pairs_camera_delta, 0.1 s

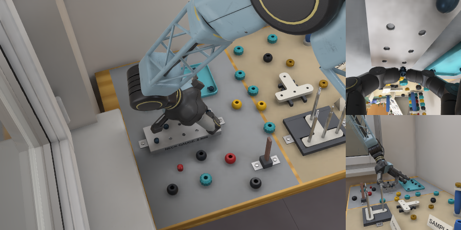R 91 -7 1148, 52 18 83, -51 -71 48, 8, tips 0 -17 158, 30 115 165, 0 14 160, -30 111 168. Base. Camera 1715, -8 -62 -78

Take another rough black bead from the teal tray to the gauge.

position x=-1 y=+3 z=+4 rotation rx=-0.8 ry=+1.0 rz=+2.7 grip=-8 thumb thumb_x=+0 thumb_y=+2 thumb_z=-1 index index_x=+0 index_y=+2 index_z=-1 middle middle_x=+0 middle_y=-3 middle_z=-1 ring ring_x=+0 ring_y=+6 ring_z=-5 | base forward=+0 left=+0 turn_left=+0.0
